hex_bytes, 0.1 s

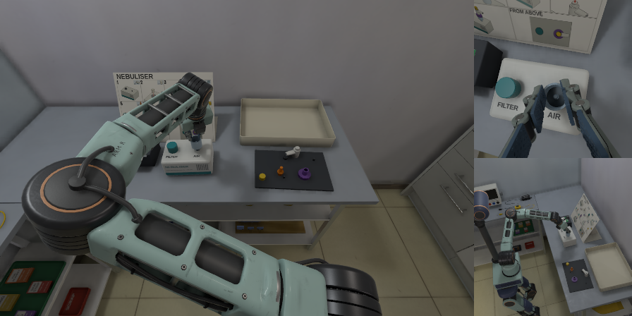R -157 525 582, -20 89 42, 90 -1 44, 26. Head 1 49. Camera 691, 0 75 66, 100 0 0

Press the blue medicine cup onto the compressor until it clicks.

8197FF7DE800800800D00800800
